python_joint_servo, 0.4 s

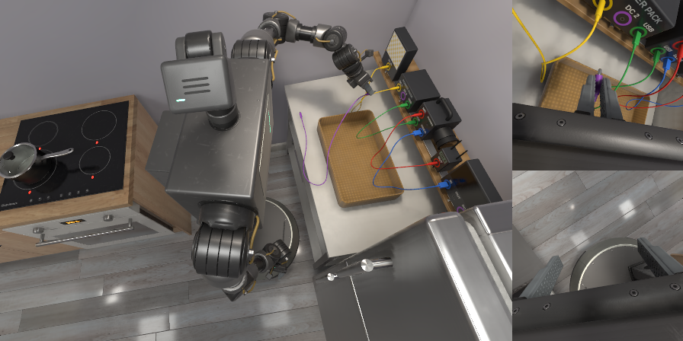R joints -8 10 -49 57 7 -72 -44, 121 -251 621, -27 -40 -88, -96 11 24, 110. L joints 0 65 -7 107 -46 -25 117, 509 490 1047, 65 -12 -75, 32 -85 41, 9. Torso joints 937. Base. Camera 198 -326 1968, -13 41 -90, 99 11 -9
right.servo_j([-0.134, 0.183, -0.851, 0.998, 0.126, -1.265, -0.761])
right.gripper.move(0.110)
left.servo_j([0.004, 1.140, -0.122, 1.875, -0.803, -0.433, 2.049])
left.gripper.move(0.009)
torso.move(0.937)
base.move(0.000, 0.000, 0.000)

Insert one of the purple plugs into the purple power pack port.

right.servo_j([-0.135, 0.184, -0.851, 0.999, 0.127, -1.265, -0.761])
left.servo_j([0.503, 1.076, -0.309, 1.592, -1.165, -0.330, 1.962])
left.gripper.move(0.000)
